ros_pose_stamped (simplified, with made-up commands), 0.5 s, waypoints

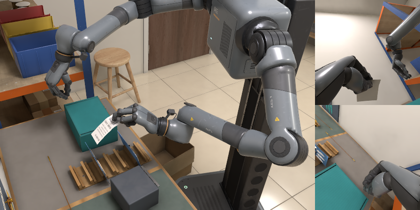R 689 -63 978, -22 -12 -97, 86 44 -25, 0, tips 16 43 122, 24 54 125, 6 51 125, -13 51 121. L 512 131 996, 88 -34 -33, -39 -13 -91, 0, tips 16 -38 123, 24 -50 125, 6 -55 124, -13 -41 60. Base. Camera 567 981 1677, -18 -78 -60, -98 20 3
right_pose: {position: {x: 0.6893, y: -0.0632, z: 0.9779}, orientation: {x: -0.518, y: -0.846, z: 0.109, w: 0.066}}
right_gripper: {position: 0.0000}
right_thumb: {thumb_x: 0.0163, thumb_y: 0.0430, thumb_z: 0.1224}
right_index: {index_x: 0.0241, index_y: 0.0538, index_z: 0.1248}
right_middle: {middle_x: 0.0056, middle_y: 0.0511, middle_z: 0.1248}
right_ring: {ring_x: -0.0129, ring_y: 0.0512, ring_z: 0.1210}
left_pose: {position: {x: 0.5121, y: 0.1312, z: 0.9959}, orientation: {x: -0.547, y: 0.603, z: -0.517, w: 0.263}}
left_gripper: {position: 0.0000}
left_thumb: {thumb_x: 0.0164, thumb_y: -0.0380, thumb_z: 0.1235}
left_index: {index_x: 0.0237, index_y: -0.0498, index_z: 0.1246}
left_middle: {middle_x: 0.0056, middle_y: -0.0551, middle_z: 0.1238}
left_ring: {ring_x: -0.0133, ring_y: -0.0411, ring_z: 0.0604}
base: {forward: 0.0000, left: 0.0000, turn_left: 0.000}

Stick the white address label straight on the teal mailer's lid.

right_pose: {position: {x: 0.6888, y: -0.0639, z: 0.9785}, orientation: {x: -0.520, y: -0.845, z: 0.105, w: 0.067}}
right_thumb: {thumb_x: 0.0161, thumb_y: 0.0445, thumb_z: 0.1218}
right_index: {index_x: 0.0241, index_y: 0.0528, index_z: 0.1241}
right_middle: {middle_x: 0.0056, middle_y: 0.0507, middle_z: 0.1246}
right_ring: {ring_x: -0.0127, ring_y: 0.0512, ring_z: 0.1209}
left_pose: {position: {x: 0.5623, y: 0.0152, z: 0.9923}, orientation: {x: -0.547, y: 0.606, z: -0.516, w: 0.260}}
left_thumb: {thumb_x: 0.0175, thumb_y: -0.0441, thumb_z: 0.1217}
left_index: {index_x: 0.0239, index_y: -0.0496, index_z: 0.1245}
left_middle: {middle_x: 0.0056, middle_y: -0.0546, middle_z: 0.1233}
left_ring: {ring_x: -0.0133, ring_y: -0.0411, ring_z: 0.0603}
